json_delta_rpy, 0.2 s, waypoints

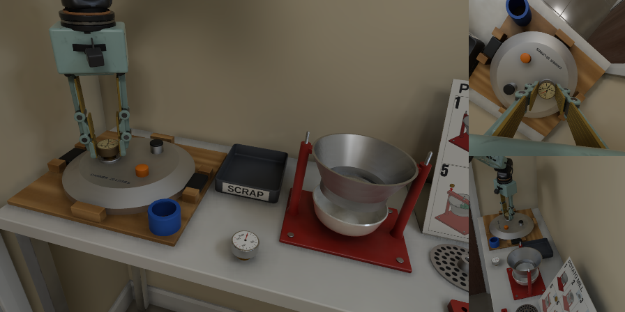R 830 -542 72, 0 0 -100, 86 51 0, 45. Camera 421 -17 425, 21 -83 -51, -96 -27 6

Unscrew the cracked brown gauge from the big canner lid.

{"arm": {"position": {"x": 0.0, "y": 0.0, "z": 2.0}, "rotation": {"roll": 0.0, "pitch": 0.0, "yaw": 14.5}, "grip": 0.20}}
